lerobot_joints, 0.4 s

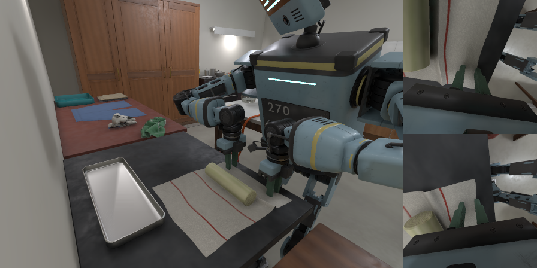R joints 84 34 -88 132 -110 94 7, 289 -104 14, -7 2 -100, -100 1 7, 22. L joints 98 31 -101 130 74 -83 11, 292 92 14, -6 0 -100, -100 0 6, 22. Torso joints 457. Base. Camera 794 376 422, -55 -75 -38, -81 59 1
{"right_j1.pos": 84.3, "right_j2.pos": 34.4, "right_j3.pos": -87.7, "right_j4.pos": 131.8, "right_j5.pos": -110.4, "right_j6.pos": 93.6, "right_j7.pos": 7.0, "right_grip.pos": 20, "left_j1.pos": 97.6, "left_j2.pos": 30.7, "left_j3.pos": -100.8, "left_j4.pos": 130.1, "left_j5.pos": 74.0, "left_j6.pos": -83.3, "left_j7.pos": 10.9, "left_grip.pos": 20, "t1.pos": 457.1, "forward.pos": 0.0, "left.pos": 0.0, "turn_left.pos": 0.0}

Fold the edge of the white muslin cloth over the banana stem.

{"right_j1.pos": 84.0, "right_j2.pos": 33.9, "right_j3.pos": -89.0, "right_j4.pos": 133.9, "right_j5.pos": -114.2, "right_j6.pos": 94.5, "right_j7.pos": 9.6, "right_grip.pos": 20, "left_j1.pos": 97.1, "left_j2.pos": 30.3, "left_j3.pos": -102.1, "left_j4.pos": 133.0, "left_j5.pos": 68.8, "left_j6.pos": -84.1, "left_j7.pos": 14.7, "left_grip.pos": 20, "t1.pos": 456.6, "forward.pos": 0.1, "left.pos": 0.0, "turn_left.pos": 0.0}
